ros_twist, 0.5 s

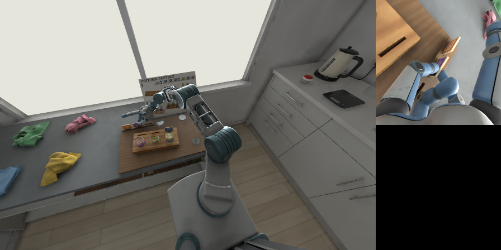R 667 291 59, 4 71 -71, 100 -5 0, 1, tips 0 -11 158, 116 0 144, 0 8 157, 23 0 99. Base. Camera 11 139 765, 58 -20 -79, -32 -95 0

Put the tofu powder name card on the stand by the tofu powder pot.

twist: {linear: {x: 0.000, y: 0.000, z: 0.020}, angular: {x: 0.00, y: 0.00, z: 0.00}}
gripper: {position: 0.000}
thumb: {thumb_x: 0.000, thumb_y: 0.006, thumb_z: -0.004}
index: {index_x: 0.000, index_y: 0.000, index_z: 0.000}
middle: {middle_x: 0.000, middle_y: 0.004, middle_z: 0.002}
ring: {ring_x: 0.000, ring_y: 0.000, ring_z: 0.000}
cmd_vel: {linear: {x: 0.000, y: 0.000}, angular: {z: 0.000}}
